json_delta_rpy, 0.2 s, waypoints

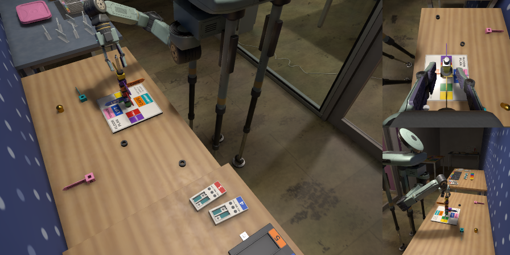R 508 -115 253, 0 58 -82, 100 0 0, 45. Base. Camera 725 872 944, -34 -56 -76, -86 52 0

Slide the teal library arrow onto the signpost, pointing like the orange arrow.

{"arm": {"position": {"x": 6.8, "y": -27.5, "z": 10.0}, "rotation": {"roll": -0.2, "pitch": -0.1, "yaw": 0.6}, "grip": 0.40}, "base": {"forward": -0.4, "left": 0.4, "turn_left": 0.0}}
